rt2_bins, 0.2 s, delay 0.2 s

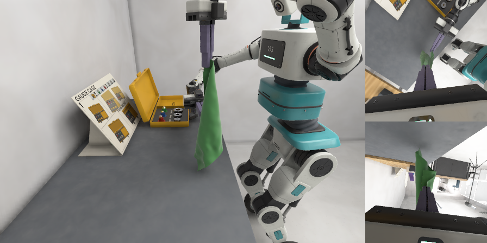R 430 151 172, -9 98 -15, -100 -9 1, 2. L 441 210 387, -1 0 -100, -73 -69 1, 2. Base. Camera 546 845 497, -3 -90 -43, -100 5 -3

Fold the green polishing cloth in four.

0 128 105 142 99 127 124 255 129 128 127 128 131 178 255 128 128 128
